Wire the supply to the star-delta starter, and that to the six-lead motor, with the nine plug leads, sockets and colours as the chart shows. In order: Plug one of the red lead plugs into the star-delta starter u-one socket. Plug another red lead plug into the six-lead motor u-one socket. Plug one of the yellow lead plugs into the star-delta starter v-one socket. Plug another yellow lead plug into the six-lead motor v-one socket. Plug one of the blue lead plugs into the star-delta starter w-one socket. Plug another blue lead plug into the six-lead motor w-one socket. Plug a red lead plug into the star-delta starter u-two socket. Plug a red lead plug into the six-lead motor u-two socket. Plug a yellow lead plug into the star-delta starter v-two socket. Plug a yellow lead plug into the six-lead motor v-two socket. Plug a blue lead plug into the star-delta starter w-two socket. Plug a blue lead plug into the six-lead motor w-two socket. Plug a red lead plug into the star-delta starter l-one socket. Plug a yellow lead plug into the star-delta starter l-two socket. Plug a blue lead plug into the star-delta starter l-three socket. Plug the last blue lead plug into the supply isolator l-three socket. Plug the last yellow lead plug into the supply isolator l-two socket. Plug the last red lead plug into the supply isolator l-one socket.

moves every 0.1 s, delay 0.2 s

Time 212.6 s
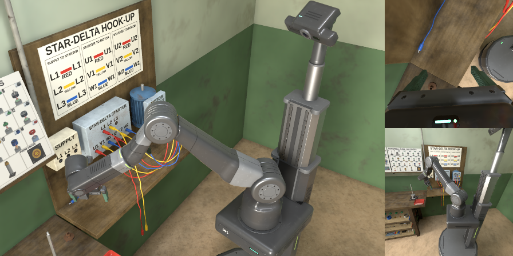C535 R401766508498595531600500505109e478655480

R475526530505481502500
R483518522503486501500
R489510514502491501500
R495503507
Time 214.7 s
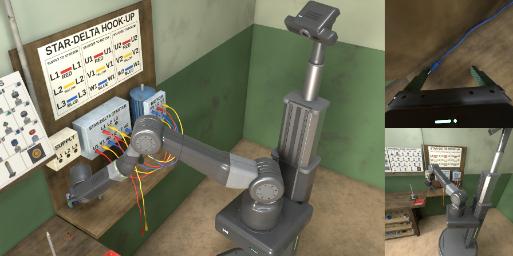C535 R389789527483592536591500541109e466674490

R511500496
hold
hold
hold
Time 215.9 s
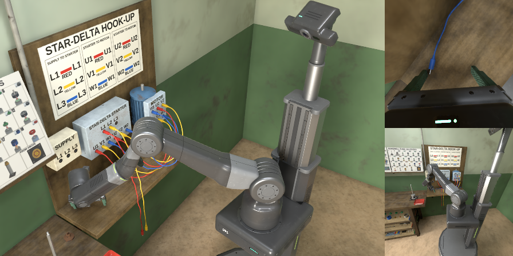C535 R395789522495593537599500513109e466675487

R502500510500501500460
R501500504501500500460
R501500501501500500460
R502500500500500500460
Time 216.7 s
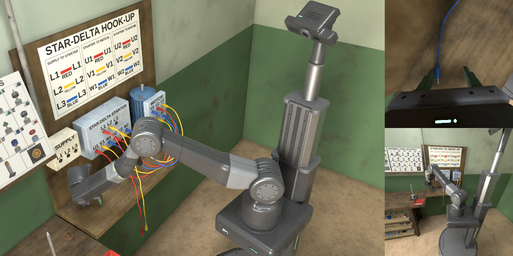C535 R395789526498593537600500506068e466675489

R501500501500500500470
hold
R501500500
hold
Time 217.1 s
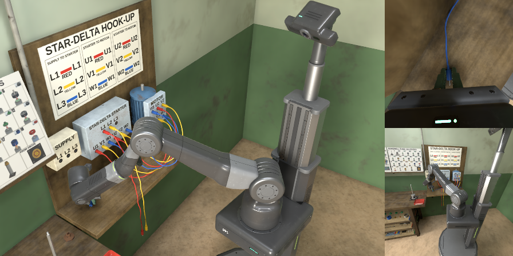C535 R395789526498593537600500506012e466675489

hold
R505499494500506500500
R509498487500512500500
R510498484500514500500
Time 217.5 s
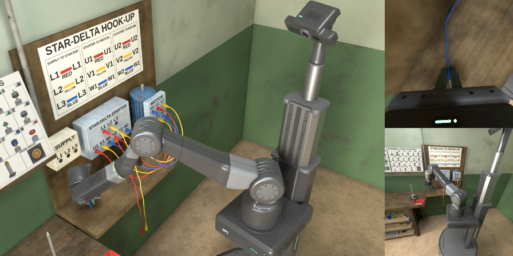C535 R396789526498593537600500504011e466675489

R510498484500514500500
R510498485500515500500
R510498485500515500500
R510499485500514500500
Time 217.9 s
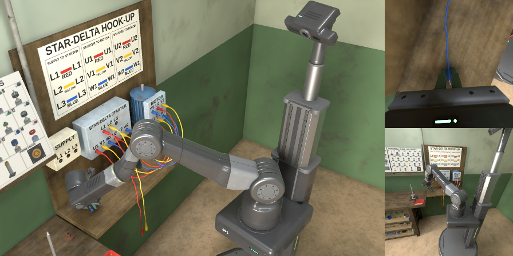C535 R400788519506593537599500483011e466675485

R509499485500513500500
R506500491500509500500
R503500497500503500514
R501500500500500500512
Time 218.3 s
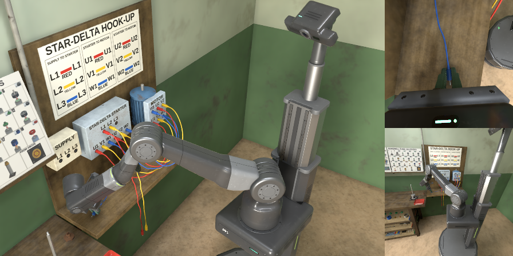C535 R403788513513593535593500463011e466675482

hold
hold
hold
hold
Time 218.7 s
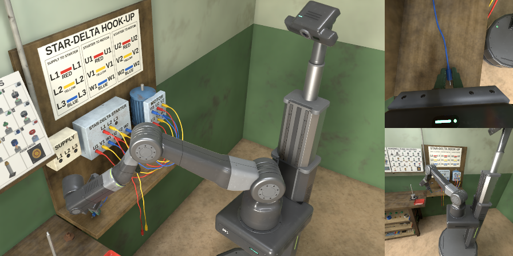C535 R403789513514593535593500462024e466676482

hold
hold
R501500500495503503500
R501500499490507506500
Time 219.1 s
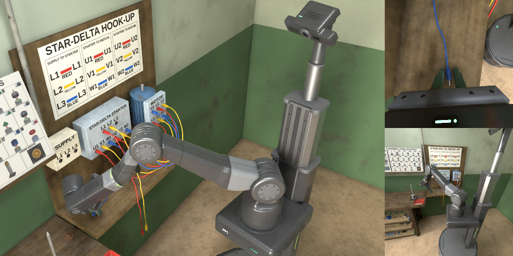C535 R403789513514593535593500462023e466676482

R501501499489508507500
R501500498489507506500
R501500498489507506500
R500500499489508507500
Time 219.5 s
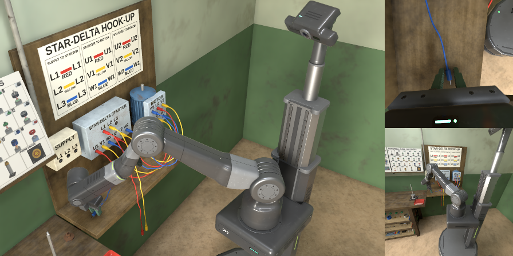C535 R403789513509597521589502454023e467673485

R500500499489508507500
R501499499489507507500
R500499499489507507500
R500499500490507506500
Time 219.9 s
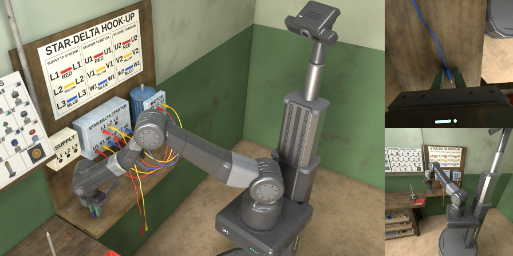C535 R403789512500600503583502444023e469669491

R501499500493504503500
hold
hold
R501499500501500500477
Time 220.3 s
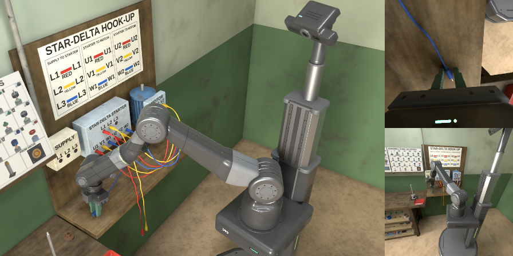C535 R403789512493599491578500438023e470667495

hold
hold
hold
hold
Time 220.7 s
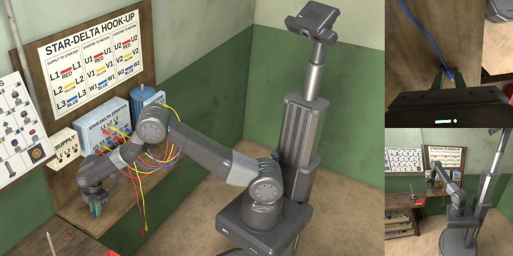C535 R403789512494599492578500438014e471667495

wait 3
R503493496500503500500
R505485492500508500500
R507473488500513501500
R509462485499518501500
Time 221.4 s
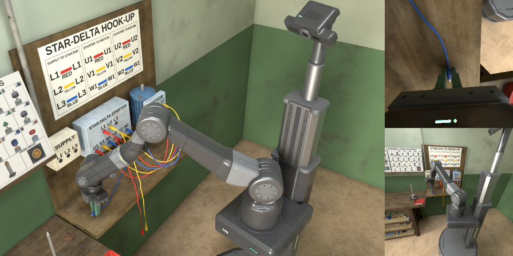C535 R403788510493599492576500435011e471666495

R510447482498522503500
R510435483497524505500
R509426487496523507500
R507422490495521509500
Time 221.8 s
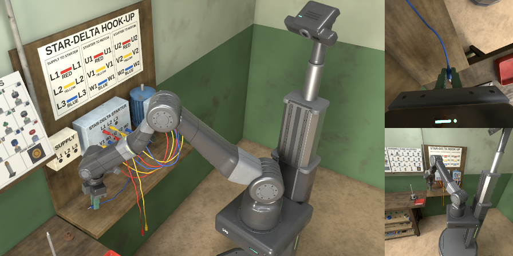C535 R407769504487599493554501416011e480652490

R504420492496521510500
R502420493497521509500
R500420493498522507500
R498419493500522506500
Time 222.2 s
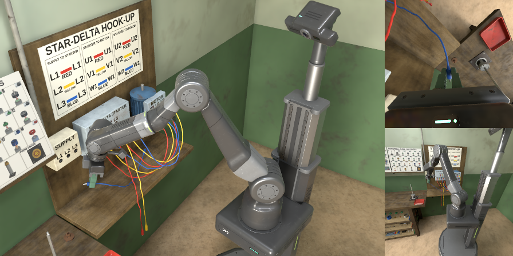C535 R409734499471596494523501403011e501632487

R496419494501522506500
R496420494500523505500
R497423495500522505500
R499429496501520505500
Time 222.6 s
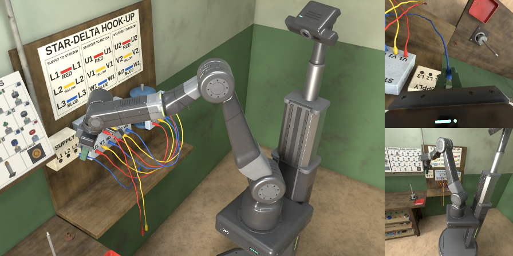C535 R407699497462592505489501401011e518623484

R506440500501516504500
R513453504500512503500
R521466509500508502500
R527477512501505501500
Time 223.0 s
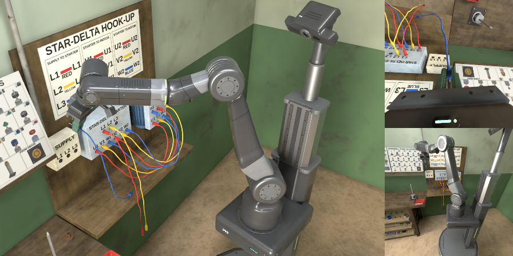C535 R408670496459590516463500407011e524620482

R529482513501504501500
R530483513501503501500
R531484514501503501500
R531484514501503501500
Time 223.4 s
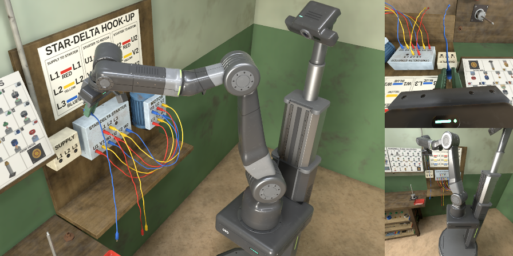C535 R419660501459589520455499411011e534617484

R530484514501503501500
R529484513501503501500
R529484513500503501500
R529487515500503501500
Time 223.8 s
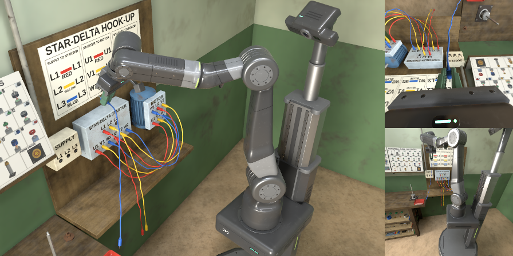C535 R432654507458588523451500413011e546614486

R528496519500502499500
R526508523499502498500
R523523529498502496500
R521536534497502494500
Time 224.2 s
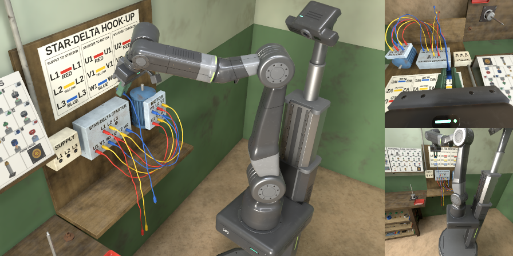C535 R444650515459588524448499414011e557612487

R519546539496501493500
R519552541496501493500
R519554541496501493500
R519554541496501492500
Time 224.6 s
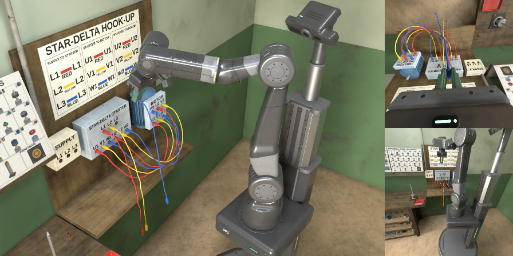C535 R453668531467592520447499415011e560612488

R516553541496501492500
R511551539496501492500
R499547532496501493500
R484542525496501493500
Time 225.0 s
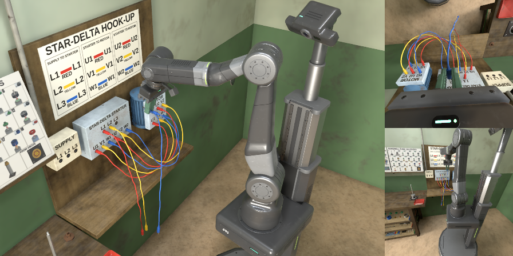C535 R460691549478597514445499416011e551613492

R466536516496501494500
R453530510497500495500
R452523507498500496500
R459518506498500497500
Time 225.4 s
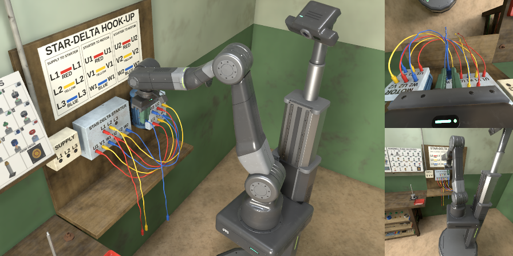C535 R450709560488599507444499417011e531619503

R470513507
R481509507
R490504505500500500500
R495502503
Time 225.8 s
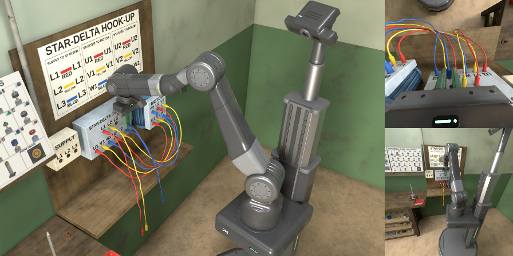C535 R433717563492600505444500417011e512628510

R498501502
hold
hold
R501499499
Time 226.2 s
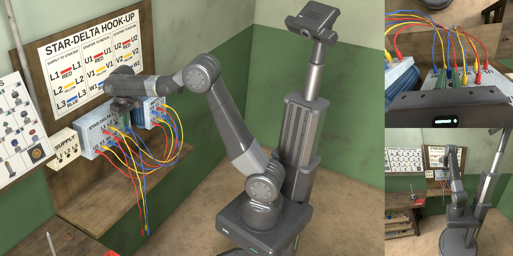C535 R431718564492600505444500417011e509631512

hold
hold
R497499500
R494499501
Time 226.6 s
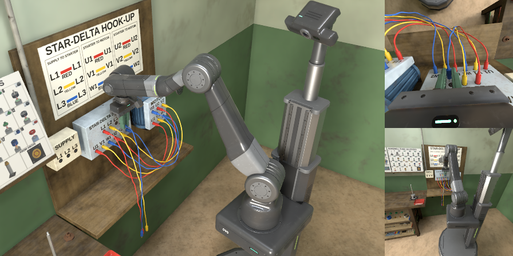C535 R431718564492600505444500417011e509631512

R493500502
R493499504500499500500
R494499504
R494499504
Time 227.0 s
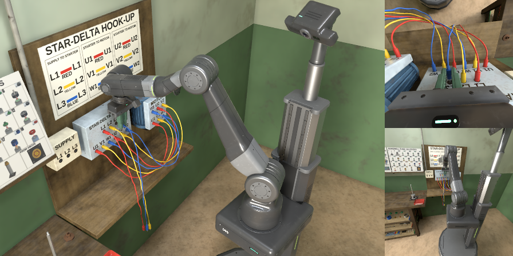C535 R428718565492600505445500417011e507632512

R493499505
R492499505
R491499505
R492499505
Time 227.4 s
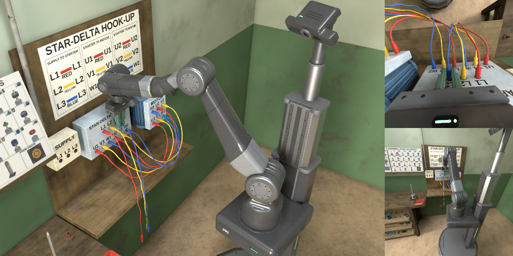C535 R426718567493600504445500416011e504635514

hold
hold
hold
hold
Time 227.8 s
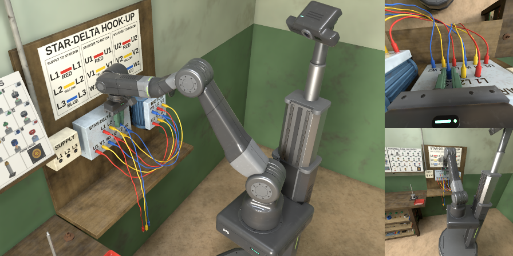C535 R425718567494600503445500416011e502636515

hold
hold
hold
hold
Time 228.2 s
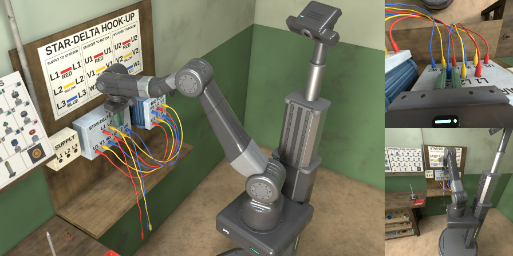C535 R425718567494600503445500416011e502636515

hold
hold
hold
hold
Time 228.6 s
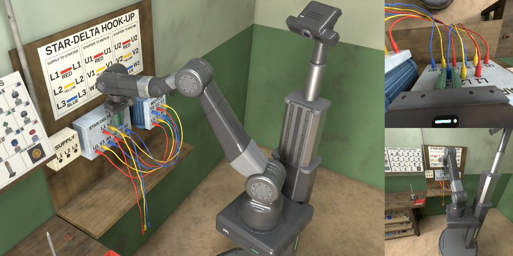C535 R425718567494600503445500416011e502636515

hold
hold
hold
hold
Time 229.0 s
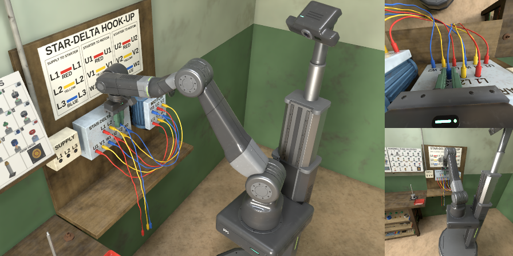C535 R425718567494600503445500416011e502636515

hold
hold
hold
hold
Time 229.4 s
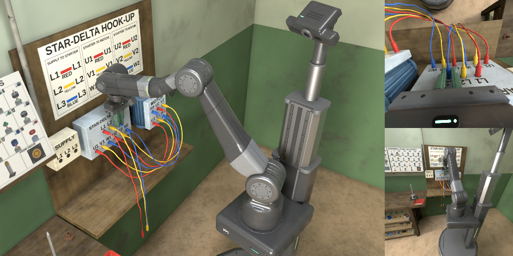C535 R425718567494600503445500416011e502636515

hold
hold
hold
hold
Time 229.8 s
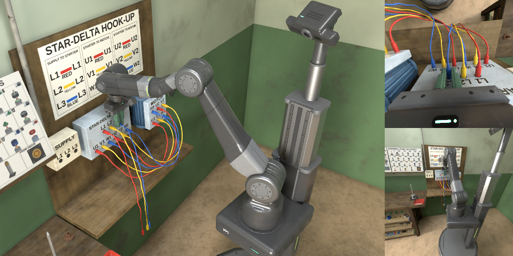C535 R425718567494600503445500416011e502636515

hold
hold
hold
hold
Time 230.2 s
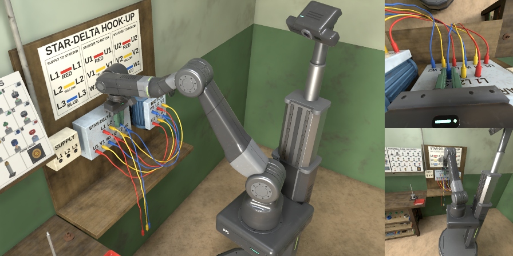C535 R425718567494600503445500416011e502636515

hold
hold
hold
hold
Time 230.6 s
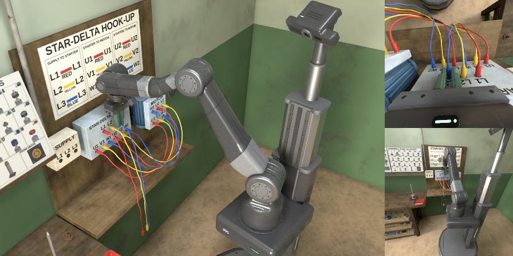C535 R425718567494600503445500416011e502636515

hold
hold
R496499502
R499499500501500502515
R500499500501500502507
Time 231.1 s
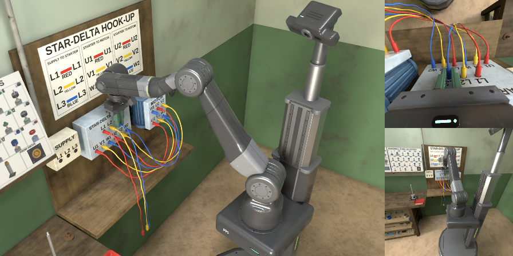C535 R425718567494600503445500416011e502636515

hold
hold
hold
hold
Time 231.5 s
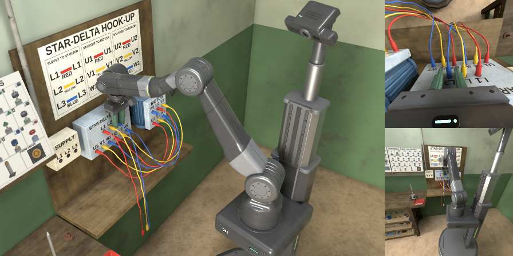C535 R425719568493600504445500416019e503635515

R501498499
R501494499
R503489498
R509484496499502500500
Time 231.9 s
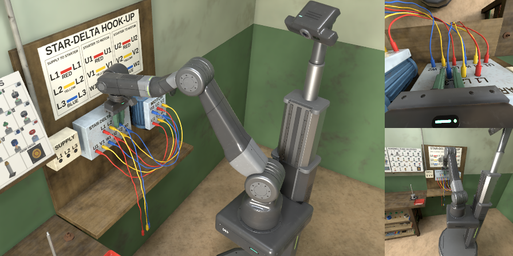C535 R425718568492600504445500416018e503635514

R516481493498504500500
R529481488495506501500
R542486482493508501511
R552493479491511500500
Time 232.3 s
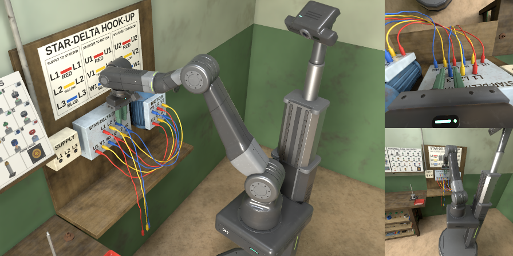C535 R430711565492600502442497419018e507632513

R556500477489513500500
R555510479487515500500
R552520481486516500528
R546533485485518501500
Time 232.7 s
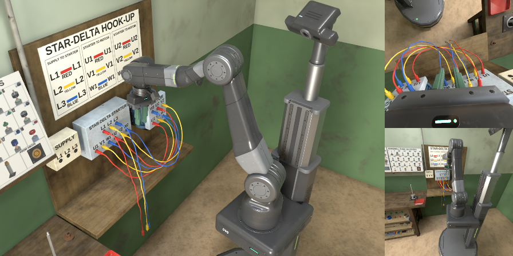C535 R452709556490599489429486431029e525622508

R542542488484520501500
R539548490483520500500
R537551491483521500500
R536552491483521501500
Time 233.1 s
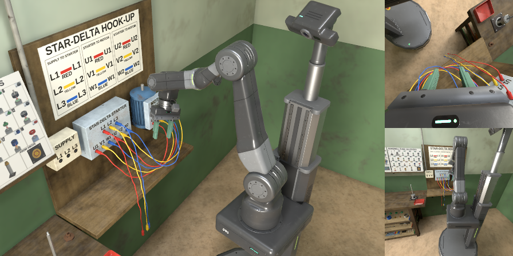C535 R472725551483594470413471459050e534619509

R536552491483521501500
R532552492483521501500
R525553494483521501500
R515553497483521501500
